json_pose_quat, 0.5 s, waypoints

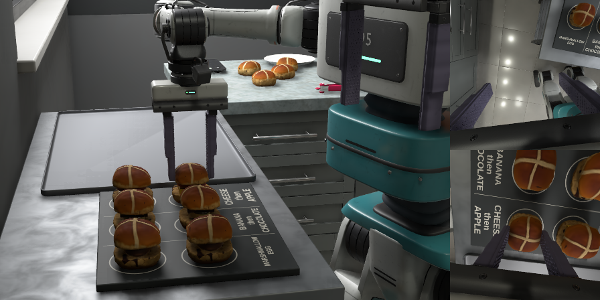R 399 -151 65, 0 0 -100, 94 -33 0, 58. L 345 283 272, 0 0 -100, 0 -100 0, 128. Base. Camera 891 872 465, -46 -84 -30, -88 48 0
{"right": {"position": [0.399, -0.151, 0.065], "rotation": [0.000, -0.817, -0.577, 0.002], "gripper": 0.058}, "left": {"position": [0.345, 0.283, 0.272], "rotation": [0.000, -1.000, 0.000, 0.000], "gripper": 0.128}, "base": [0.000, 0.000, 0.000]}

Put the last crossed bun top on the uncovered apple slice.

{"right": {"rotation": [0.001, -0.821, -0.571, -0.001], "gripper": 0.080}}
